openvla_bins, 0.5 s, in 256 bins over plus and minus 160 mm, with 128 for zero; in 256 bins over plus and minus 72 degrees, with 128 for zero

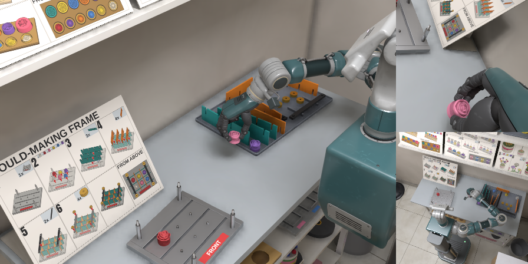R 108 10 1485, 1 79 61, -100 5 -5, 22, tips 15 28 124, 23 63 125, 6 65 126, -10 43 56, -22 42 51. Base. Camera 1034, -1 -79 -61

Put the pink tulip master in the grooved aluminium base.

88 189 48 128 128 128 18 128 128 128 128 128 128 128 128 128 128 128 128 128 128 128 128 128 128
